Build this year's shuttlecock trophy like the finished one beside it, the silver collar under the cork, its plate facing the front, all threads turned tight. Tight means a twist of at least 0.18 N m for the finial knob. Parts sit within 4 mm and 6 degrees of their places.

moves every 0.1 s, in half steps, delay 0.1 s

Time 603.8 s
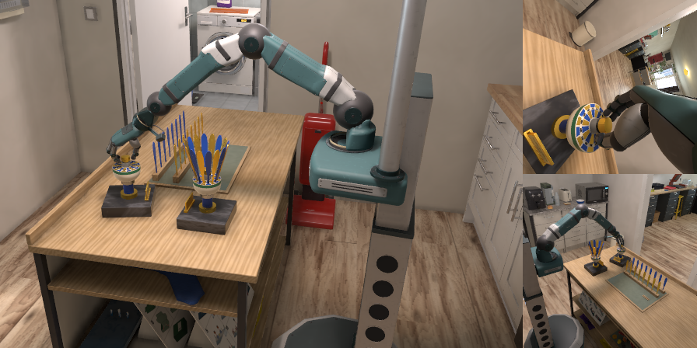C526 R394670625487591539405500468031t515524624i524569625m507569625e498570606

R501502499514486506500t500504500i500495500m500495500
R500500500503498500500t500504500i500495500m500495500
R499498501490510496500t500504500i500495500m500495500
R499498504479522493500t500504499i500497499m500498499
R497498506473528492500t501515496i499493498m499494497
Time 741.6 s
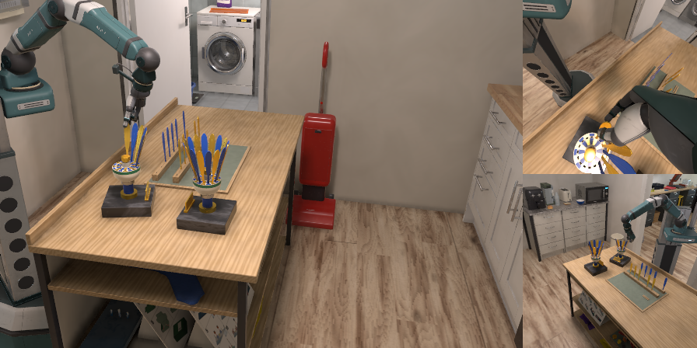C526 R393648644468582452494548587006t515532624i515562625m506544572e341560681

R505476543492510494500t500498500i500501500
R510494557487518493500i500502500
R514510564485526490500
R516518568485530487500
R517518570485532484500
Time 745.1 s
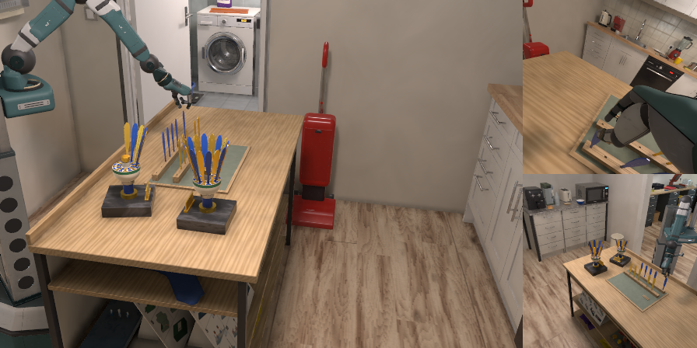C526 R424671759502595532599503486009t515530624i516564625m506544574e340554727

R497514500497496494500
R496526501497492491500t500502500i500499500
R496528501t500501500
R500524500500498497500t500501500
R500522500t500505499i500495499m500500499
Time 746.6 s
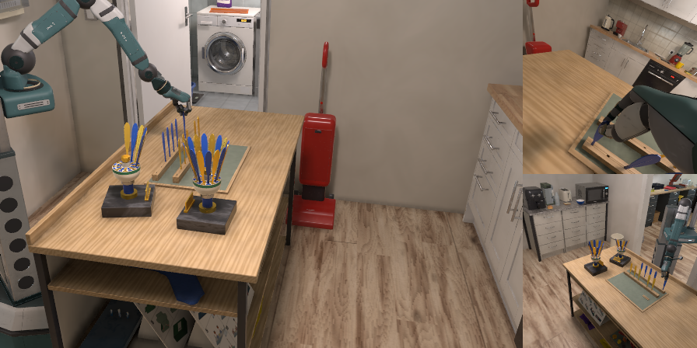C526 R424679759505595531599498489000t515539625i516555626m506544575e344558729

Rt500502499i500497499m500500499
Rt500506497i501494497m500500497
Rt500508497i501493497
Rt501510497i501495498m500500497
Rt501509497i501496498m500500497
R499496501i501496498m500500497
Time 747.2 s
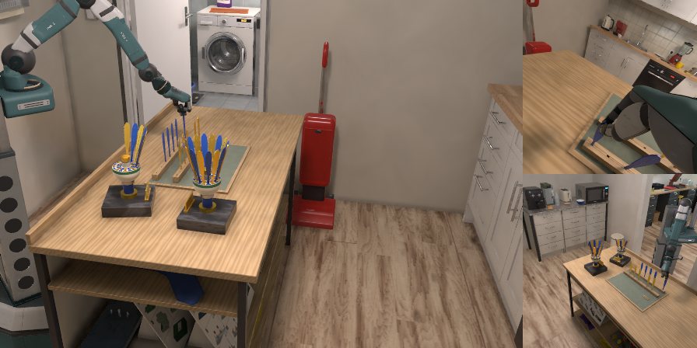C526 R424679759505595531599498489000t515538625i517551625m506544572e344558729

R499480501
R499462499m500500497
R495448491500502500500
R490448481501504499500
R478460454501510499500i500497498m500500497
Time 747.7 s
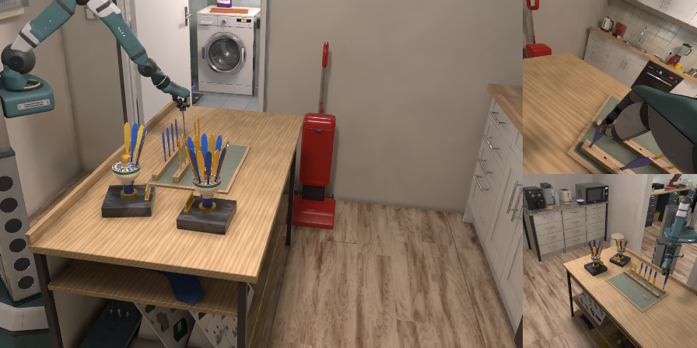C526 R423672758505595531599498489000t515538624i517551625m506544567e340554727

R466472427504516499500
R458478410503518497500
R456480406503520497500i501497498m500501498
R459480403503520497500
R461478402501522496500
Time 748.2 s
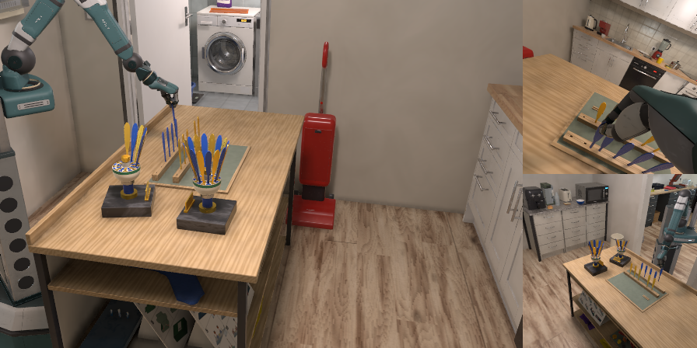C526 R414664740512594533597496475000t515538624i517551625m506544564e330544719

R461476399500522494500
R462476400500522494500
R464476399499522496500
R464474399499524496500
R464474399500524494500
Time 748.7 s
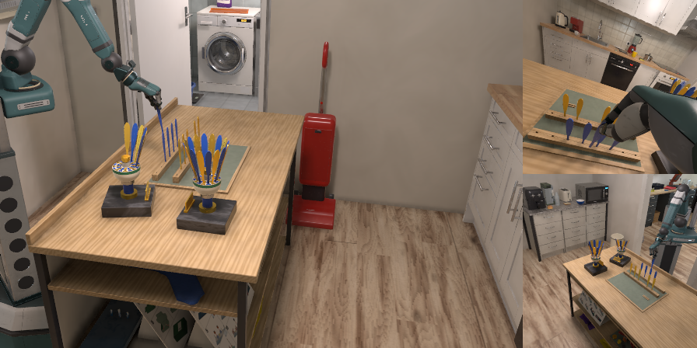C526 R404658714523592530589492456000t515538624i517551625m506545563e319537710

R465474398497524494500
R465476398497524494500
R465476398497526494500
R465476398497526494500
R464476399496526496500t503509497i500497498
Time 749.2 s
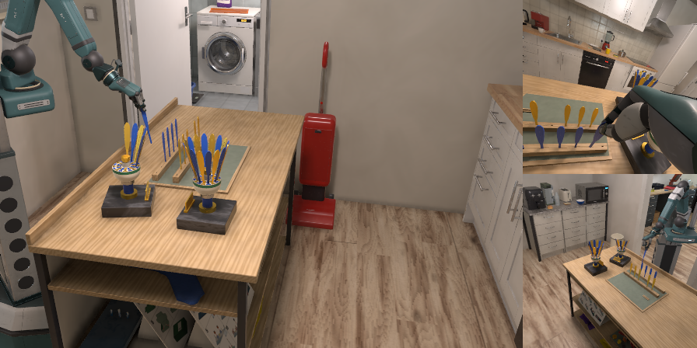C526 R395651689534591523577487437000t515538624i517551625m506545563e308533704

R462478397496526496500
R459480397496526496500
R459480397496526496500
R459478397496526496500
R465476398496526496500
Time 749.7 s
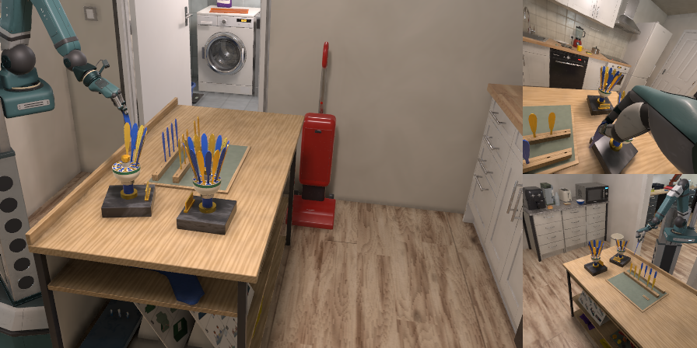C526 R385645663543590512559482421000t516538624i517551625m506545563e300531701

R474474400496524493500
R489476411497522491500
R501482426497516491500
R505504453497510494500
R503522480
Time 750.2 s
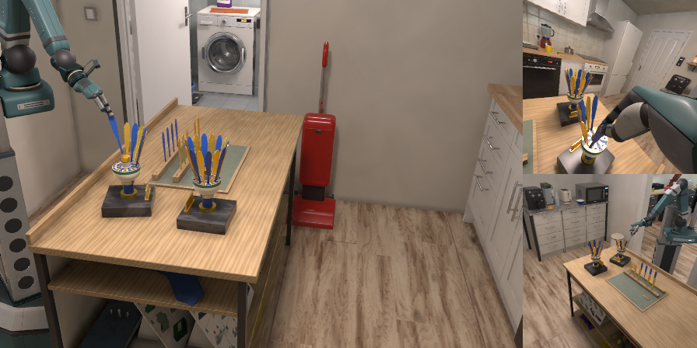C526 R381639640550587501541477412000t516538624i517551625m506545563e299532697

R500522494
hold
hold
hold
R499506504
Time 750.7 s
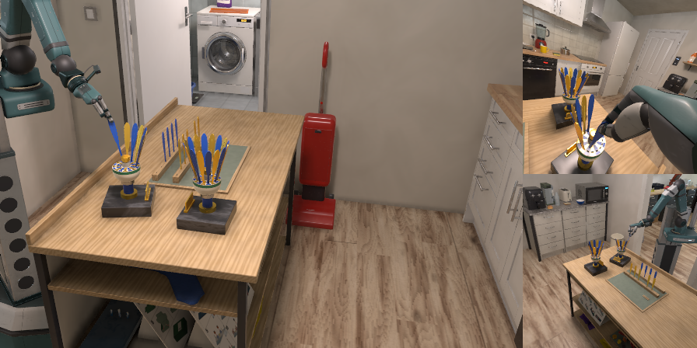C526 R381642637551586499540476411000t516538624i517551625m506545563e302533693

R498512507500500500500
hold
R499504501
hold
R500500500
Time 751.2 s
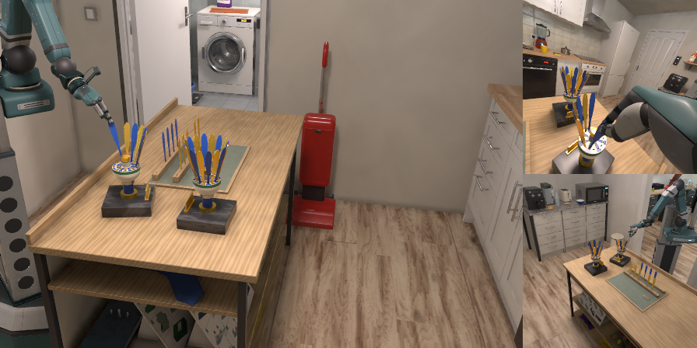C526 R381644638551586500540476411000t516538624i517551625m506545563e303533693

hold
R501506501
R501510501
R501510501500500500500
R503506500
R508504506500498500500
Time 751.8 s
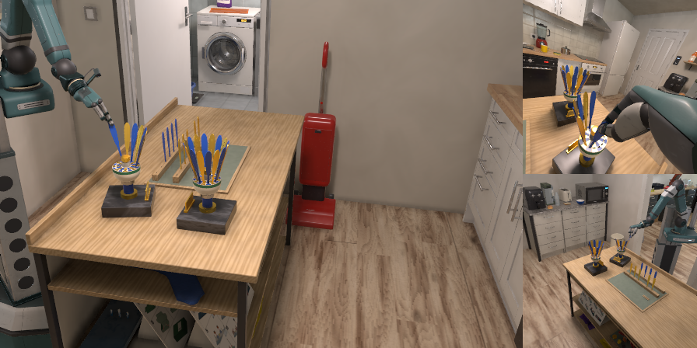C526 R381646638551586500540476411000t516538624i517551625m506545563e304534692

R515504510500496500500
R520508515500494500500
R520510515
R513512507i500498498
R507512502500498500500
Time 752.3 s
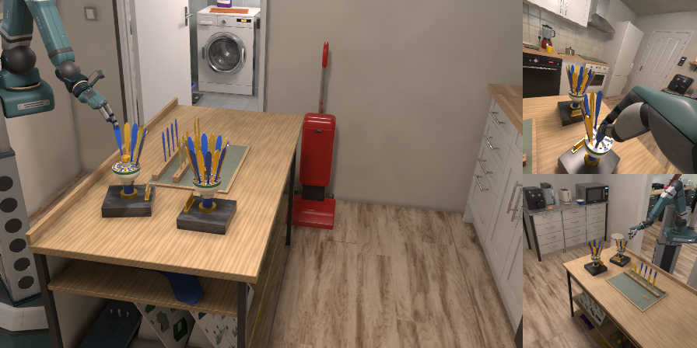C526 R385647641551586502543476413000t516538624i517551625m506545563e307535691

R503510500
hold
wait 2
Rt501505499i500499500
Rt501500500i500501500
Rt500498500i500502501
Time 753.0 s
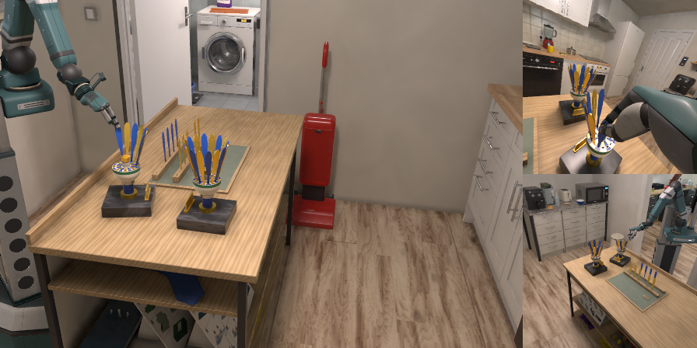C526 R386649641551586502543476413000t516538624i517551625m506545563e309536690

Rt500496500i499503501
Rt500490500i498513501m500499503
Rt500490500i498517501m500499506
Rt500496499i499508499m500500505
Rt500503500i500501499m500500503
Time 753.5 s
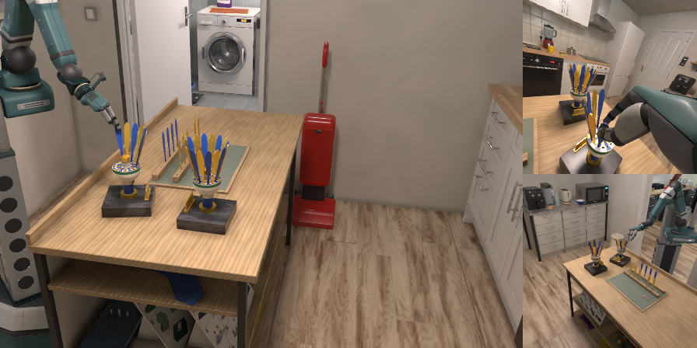C526 R386649641551586502543476413008t515529625i515561627m506544566e309536690

Rt500504500m500500502
Rm500500502
R497490503m500500502
R494474508m500500502
R498462518499496501500m500500502
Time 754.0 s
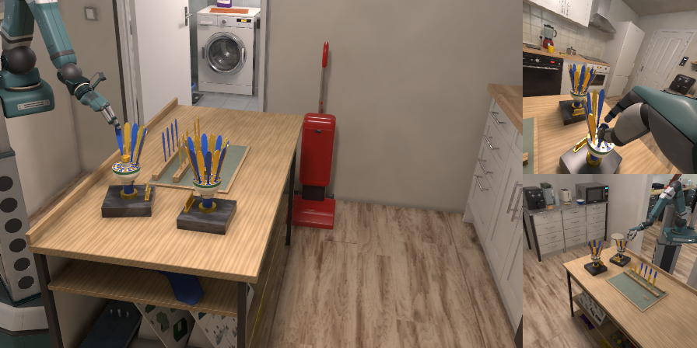C526 R386649641551586502543476413007t515531625i515562626m507544570e308536690

R508460528499490504500m500500502
R525474537496484510500t500498500i500502500m500500502
R543496545493476513500
R558514549491472517500t500499500m500500502
R564524552491470517500
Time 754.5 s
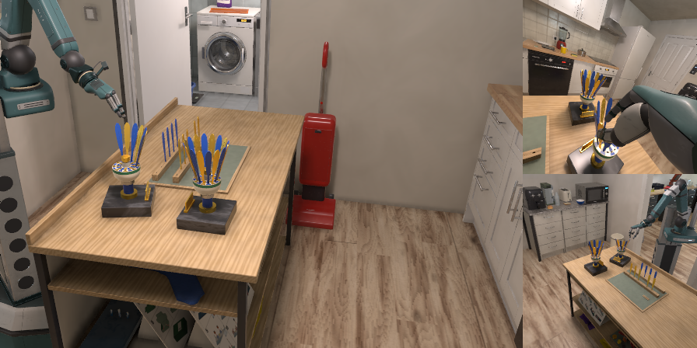C526 R389642649545589504555476420009t515530625i515563626m507544573e303533697

R564530552490470518500
R564534552490468518500
R564534552490470518500
R564536552491470517500
R563536551491470517500
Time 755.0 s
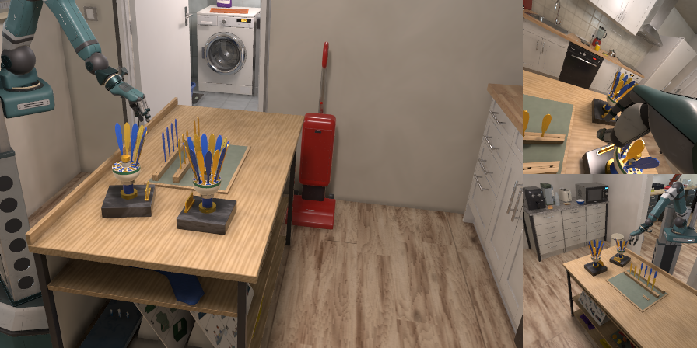C526 R406650662527596506578482440009t515530625i515564626m507544575e316537695

R564538552490470518500
R564538552490470518500
R561538552491470517500
R557534551491472517500
R554532548490472515500
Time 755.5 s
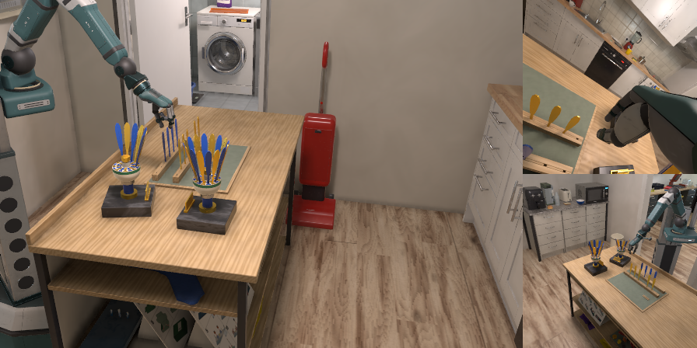C526 R422661674509600502594492466009t515530625i515564626m507544575e331546696

R543534539491478511500
R525542523496488507500
R511536512499494501500
R503518506500498500500
hold
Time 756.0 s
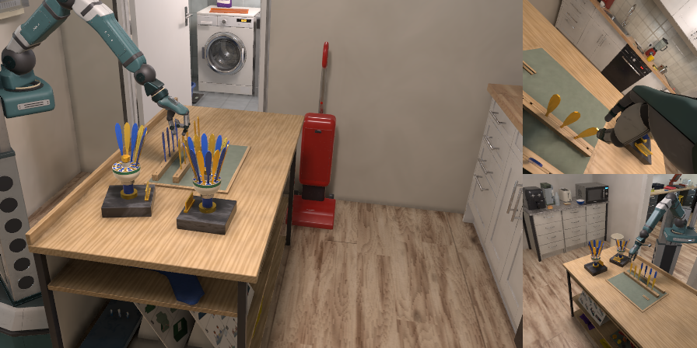C526 R431670682499600497598500482009t515530625i515564626m507544575e341555698

hold
hold
R499514501499498496500
R496528501496496493500t500501500i500499500
R496530501497498494500
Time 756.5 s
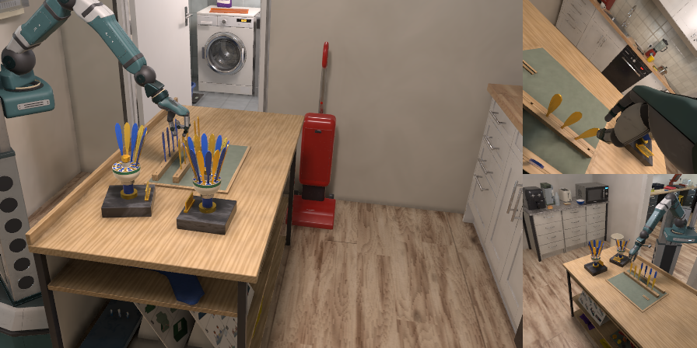C526 R431672682501600497598499483009t515530625i515564626m507544575e342555698

R497524500t500502500
R500520500i500498500
R500518500
R500512500
hold
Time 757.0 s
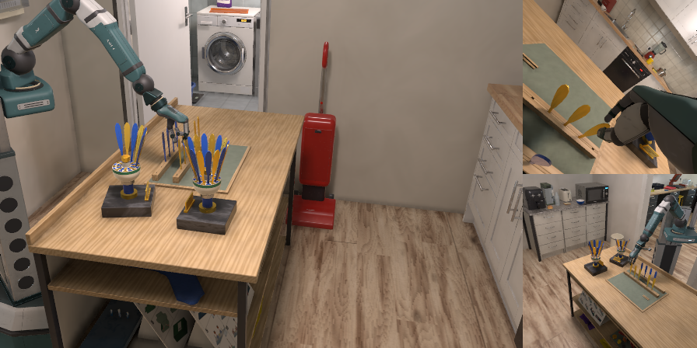C526 R430678682503600496599496483006t515532625i516562626m507544575e345559697

hold
Rt500505500i501494500
hold
Rt500505500i501494500
Rt499505500i500494500
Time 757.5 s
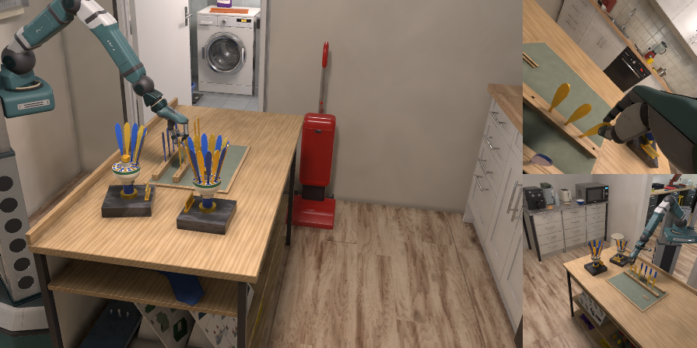C526 R430679682503600496599496483000t516536625i516557626m507544575e345559697

Rt499505500i500494500
Rt500505499
Ri501496498m500500499
Rt501507497i501492497m500500497
Rt501508497i502491497
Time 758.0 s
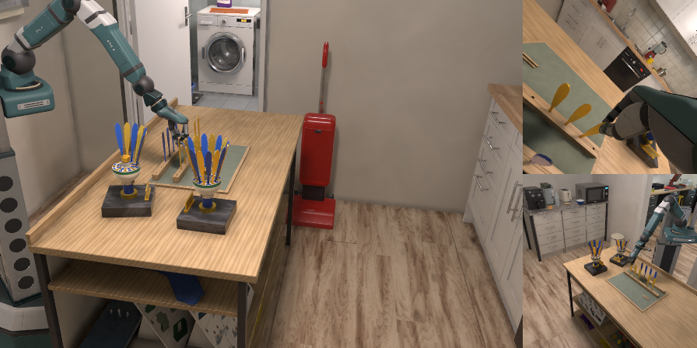C526 R430679682503600496599496483000t515540625i516553626m507544574e345559697

Rm500500497
Rm500500497
Rm500500497
Rm500500497
R500496500
R500482500m500500497
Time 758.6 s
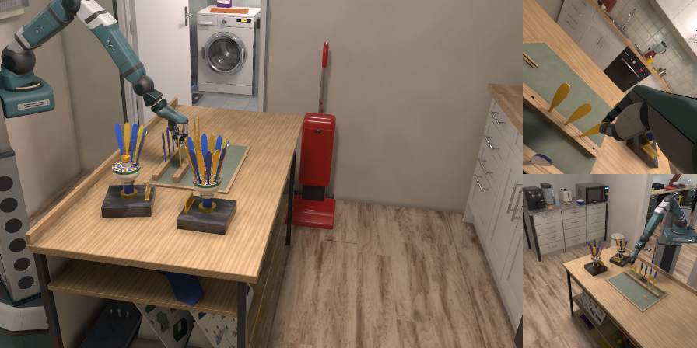C526 R430679682503600496599496483000t515540624i517553626m507544568e345559697

R500464500
R496450499m500500497
R487446493499502499500
R466452477501508496500m500500497
R444460462502514493500
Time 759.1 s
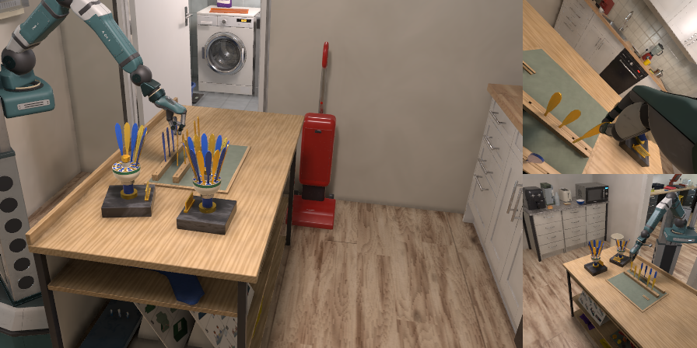C526 R428668681504600495598495482000t515540624i517552626m507544565e340553698

R429464449500516492500
R423464446500518492500
R422462445500518492500
R422460445500518492500
R420458443499520490500
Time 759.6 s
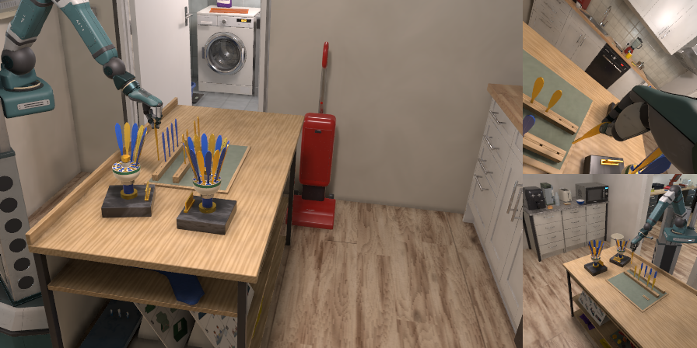C526 R410658668512599495594487467000t515540624i517552626m507544563e325542696

R420458443499520490500
R422458445499520493500
R422460445499520493500
R422462442496522493500
R423464441496522493500
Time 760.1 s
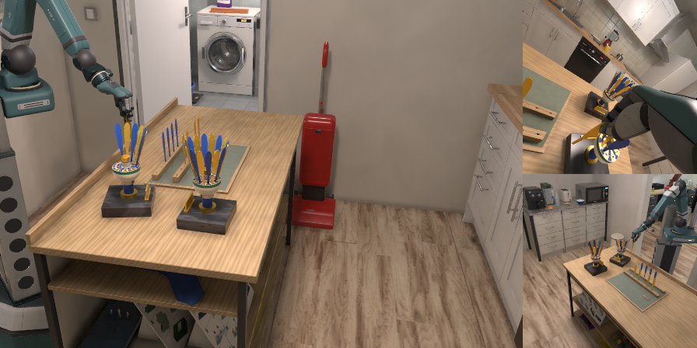C526 R389647655519598491584479451000t515540624i517552626m507544563e307534697

R431470434496522493500t502508497m500501500
R445476428496522493500
R476480432497518491500
R507484444497514491500
R513504465
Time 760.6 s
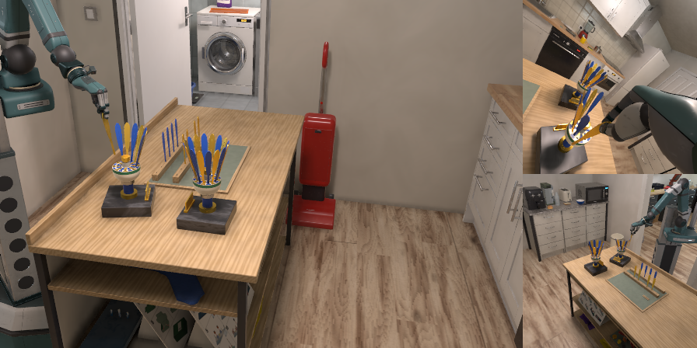C526 R377640638525596484572471437000t515540624i517552626m507545563e296531699

R506520486500502497500
R500520497
hold
hold
hold
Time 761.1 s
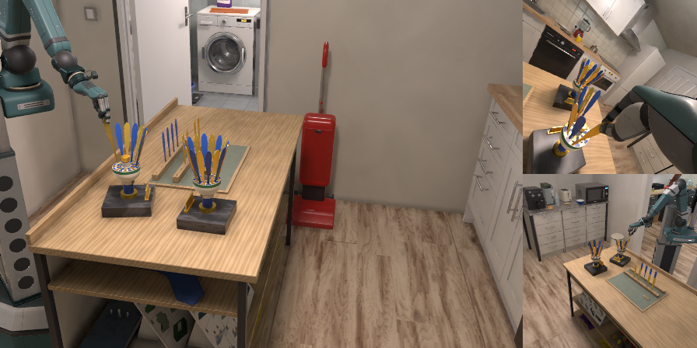C526 R379642635526595483570469435000t515540624i517552626m507545563e300532695

R510500490500500500500
R520502483
R516506488
R504506496
R500502500
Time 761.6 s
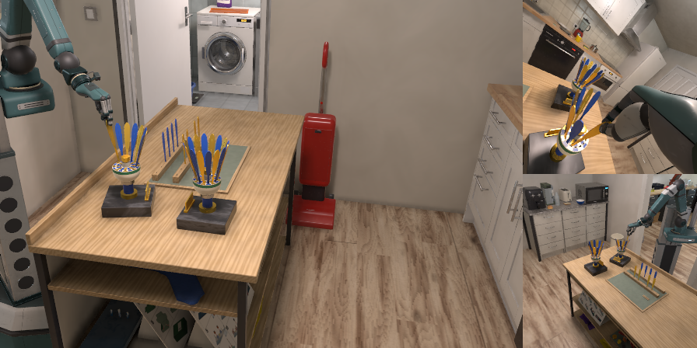C526 R381643633526595483570470435000t515540624i517552626m507545563e303533693

hold
hold
R500506500
R500512500
R501512501t503507498
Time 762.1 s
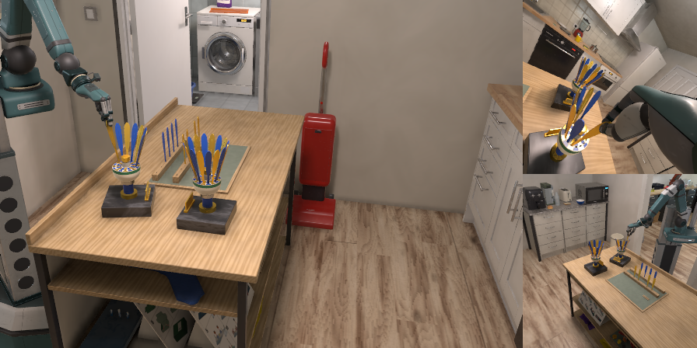C526 R381644633526595483570469435000t515540624i517552626m507545563e303533693

R500508503
R500506508500498500500
R500506514
R498510518500496500500
R498512518
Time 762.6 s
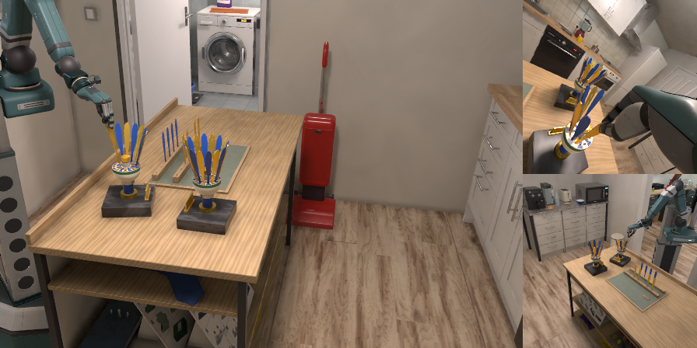C526 R381647635526595483571469436000t516540624i517552626m507545563e305534692

R498514513
R497514506
R499510501
hold
hold
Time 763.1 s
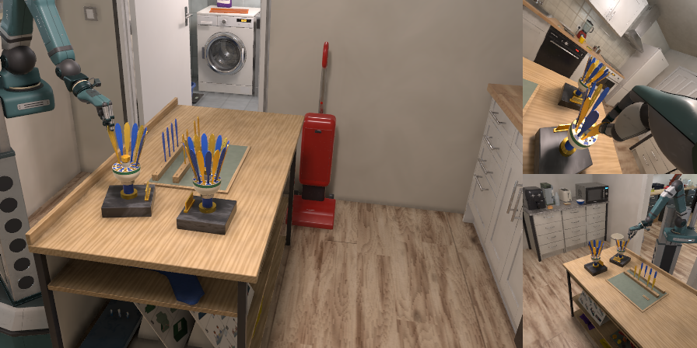C526 R381650637526595484571469437000t516539624i517552626m507545563e306535691

hold
Rt501504499i500496499
Rt500501500i500499500
Rt500498500i500502500
Rt500496500i500504500
Rt500492499i499513500m500499503
Rt500492499i498516500m500499507
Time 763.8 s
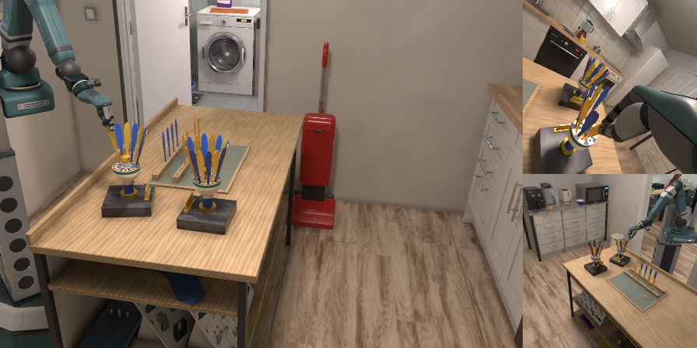C526 R381650637526595484571469437000t516537625i517552626m507545563e306535691

Rt499497500i498509499m500498507
Ri499501499m500500505
R497490503m499501503
R491474505i500497500m500500502
R493464518500498500500t500499500i500501500m500500502
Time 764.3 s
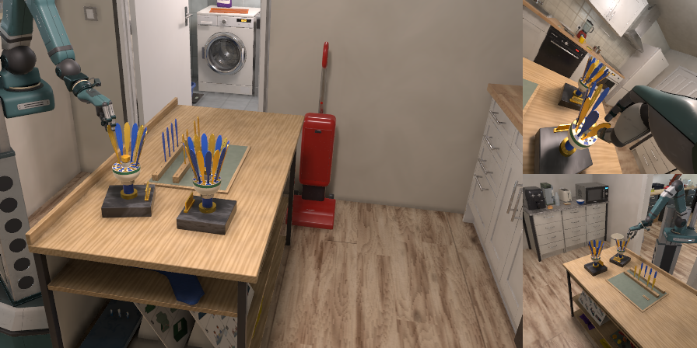C526 R381649637526595484571469437007t515531624i515563626m507544571e306534692

R499460534501494501500i500501500m500500502
R516476554503486506500m500500502
R537500573505480509500t500499500
R549520583507476510500m500500501
R554534587507476510500
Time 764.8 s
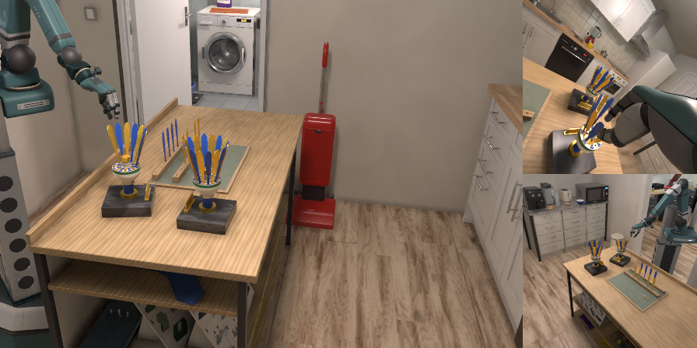C526 R383642648524596488578473443008t515530624i516564626m507544573e300531699

R555540586508476511500
R556542587507476513500
R556542587505476511500
R555544589505478511500
R555544589507478513500
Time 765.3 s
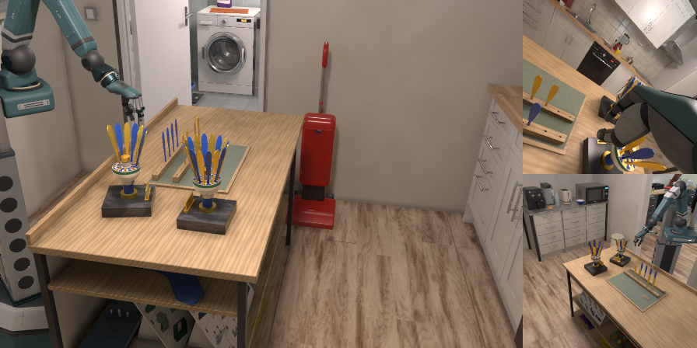C526 R397653670515599497591485460009t515530624i516564626m507544574e311535699

R555544589504478513500
R554540587504478513500
R551538584503480511500
R540538567503484509500
R523544541501492504500
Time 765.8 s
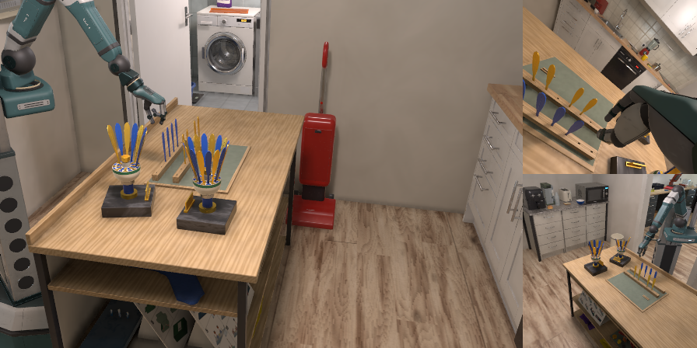C526 R410664692503600502598498479009t515530624i516564626m507544574e327542703

R508538520501496501500
R501520507
hold
hold
hold
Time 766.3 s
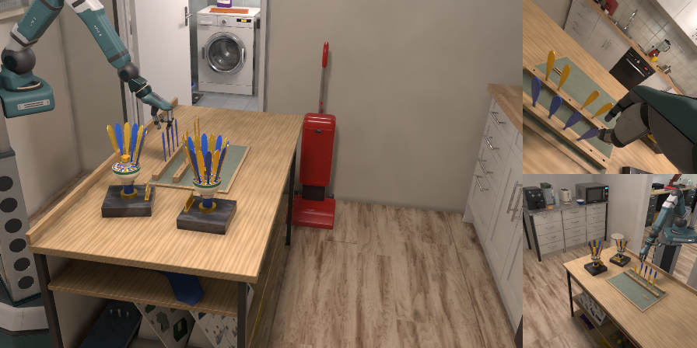C526 R413671698500600503599500483009t515530624i516564626m507544574e333547704

R499514501499498496500
R497528503496494493500t500501500i499499500
R497528503496496493500
R499522501i500499500
R499520499t500501500i500498500
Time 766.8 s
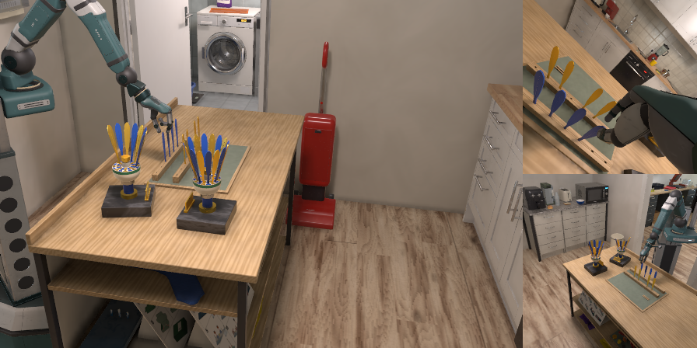C526 R413675698504600501599496485008t515531624i515563626m507544574e336549704

R500518500t500501500i500499500
R500512500
hold
hold
Rt500505500i501494500
hold
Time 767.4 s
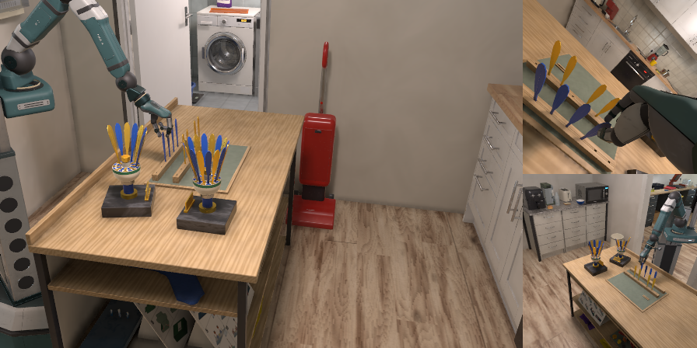C526 R413679698505600501599496485006t515532624i515562626m507544574e338551704

Rt500505500i501493500
Rt500505500i501493500
Rt500505500i501494499
Rt500505500
Rt500502499
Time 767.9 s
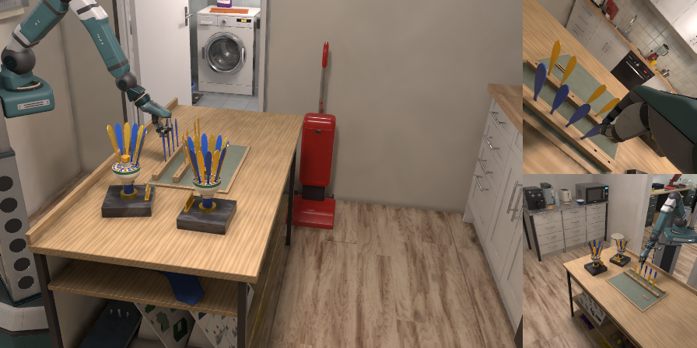C526 R413679698505600501599496485000t515538625i517553626m506544574e338551704

Rt501506498i501493498m500500498
Rt500507497i501491497m500500497
Rm500500497
Rt500508497i501491497m500500497
Rm500500497
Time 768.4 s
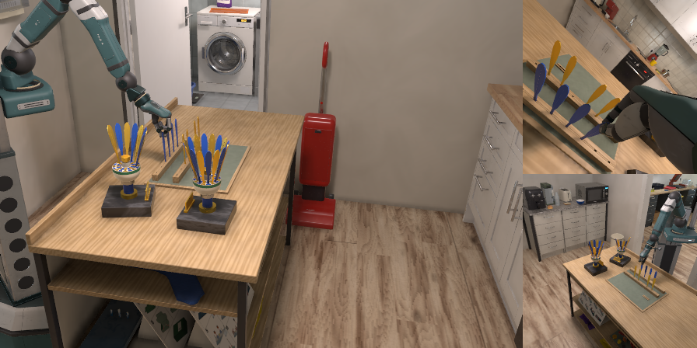C526 R413679698505600501599496485000t515539624i517552626m506544571e338551704

Rt501508497m500500497
R500496500
R500480500m500500497
R499462499
R496448496501504501500
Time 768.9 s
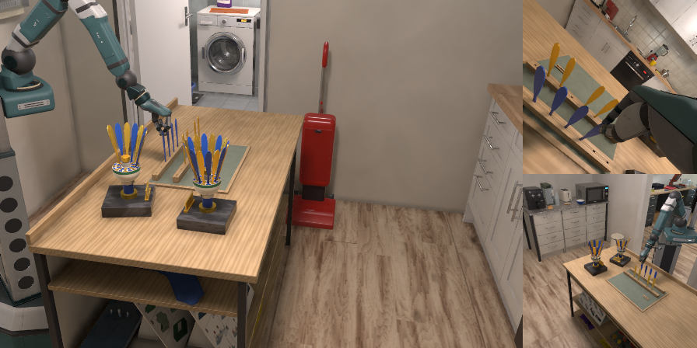C526 R413676698505600501599496485000t515539624i517551626m507544567e337550704

R493444487506508503500m500500497
R489448474510518504500
R485454462514528503500
R481460454517532503500m500501499
R481462452517534503500
